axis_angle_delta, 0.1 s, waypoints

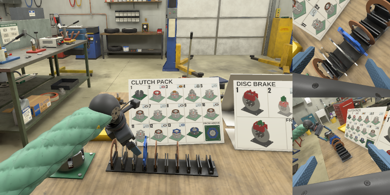R 702 -168 1122, 39 89 -22, 90 -42 -14, 110. L 784 435 936, 54 -30 -79, -81 -43 -39, 110. Base. Camera 61 390 1359, 94 -2 -35, -2 -100 -1

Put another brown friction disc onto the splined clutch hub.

right position: 0.0 0.0 0.0; rotation: 0.74 -0.65 -0.16 0.1
left position: -0.6 -5.4 0.2; rotation: 0.94 0.18 -0.30 10.0
base: 0.0 0.0 0.0
